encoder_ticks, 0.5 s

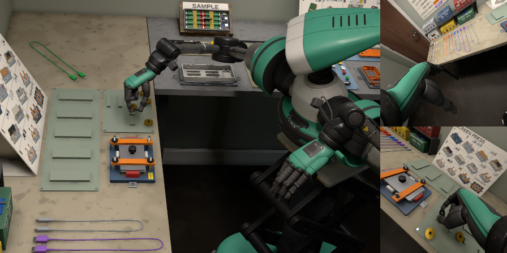R joints 5 70 20 121 66 -68 36, 508 -356 73, 11 22 -97, 99 -13 8, 7, tips 15 31 124, 15 62 126, 7 44 67, -10 41 60, -21 41 54. L joints 116 91 -59 127 95 -95 36, 399 327 258, 0 -1 -100, -100 1 0, 96, tips 15 12 123, 21 -106 124, 4 -106 125, -13 -107 122, -28 -104 102. Torso joints 172. Base. Camera 1270 1199 1247, -43 -69 -58, -88 47 10
2099,2843,2279,3426,2803,1272,2456,7,15,31,124,15,62,126,7,44,67,-10,41,60,-21,41,54,3364,3083,1373,3489,3130,970,2459,96,15,12,123,21,-106,124,4,-106,125,-13,-107,122,-28,-104,102,172,0,0,2048

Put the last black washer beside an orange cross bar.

2183,2970,2163,3440,2901,1372,2285,0,16,35,123,16,57,125,7,44,68,-10,41,61,-21,41,54,3362,3084,1372,3489,3129,972,2459,96,15,12,123,21,-106,124,4,-106,125,-13,-107,122,-28,-104,102,173,0,0,2048
